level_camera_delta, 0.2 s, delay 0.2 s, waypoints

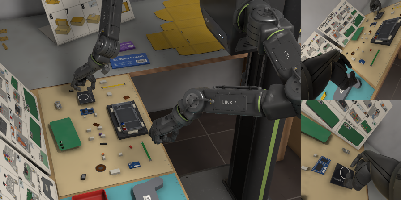R -245 1038 1401, 1 100 0, -100 1 -4, 10, tips 14 23 91, 14 55 92, 6 36 62, -8 34 56, -18 33 50. L 37 959 1035, 0 100 0, 100 0 -9, 4, tips 14 -27 91, 15 -51 92, 5 -36 62, -8 -34 55, -18 -33 50. Base. Camera 1084, 0 61 79, 100 0 0

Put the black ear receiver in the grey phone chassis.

R441510563500509501499t500500499i500500500m500500500r500500500l500500499 L500500499500500500499t500500500i500501500m500500500r500500500l500500500 B500500500
